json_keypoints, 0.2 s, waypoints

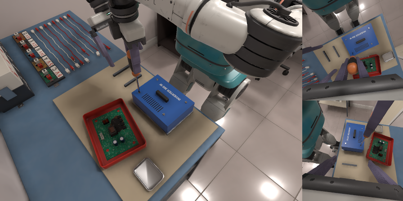R 351 -170 172, 0 50 -87, 100 0 0, 127. L 394 -51 224, -1 0 -100, 30 95 0, 29. Base. Camera 615 302 614, -35 -45 -82, -74 67 -5
{"right": {"points": [350.8, -230.2, 276.0, 277.1, -170.2, 172.1, 424.5, -170.2, 172.1]}, "left": {"points": [394.6, -51.3, 344.2, 401.1, -28.1, 224.1, 386.3, -74.6, 224.3]}, "base": [0.0, 0.0, 0.000]}

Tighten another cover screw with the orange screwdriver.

{"right": {"points": [351.2, -230.2, 275.9, 277.4, -170.1, 172.1, 424.8, -170.1, 171.9]}, "left": {"points": [395.5, -50.9, 354.2, 397.9, -41.5, 234.2, 391.3, -60.4, 234.3]}, "base": [0.1, 0.1, 0.000]}
